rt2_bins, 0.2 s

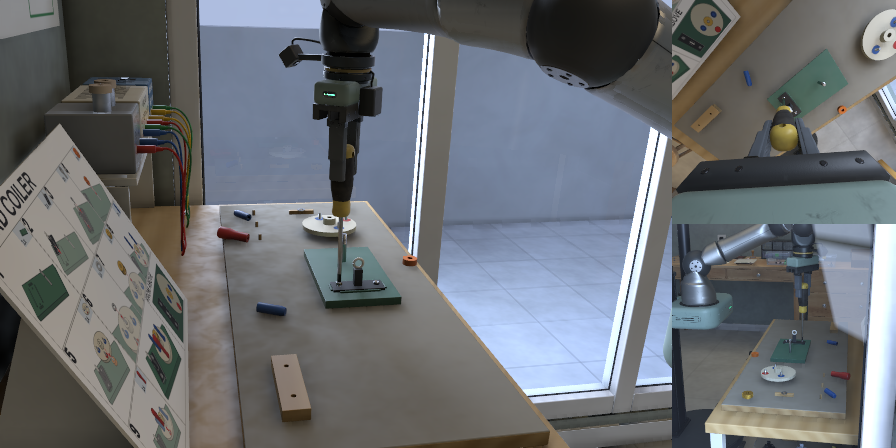R 508 -292 210, 0 0 -100, -57 -82 0, 31. Base. Camera 702 558 429, -20 -92 -32, -98 20 3

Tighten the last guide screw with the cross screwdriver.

0 128 128 128 128 128 66 204 128 128 128
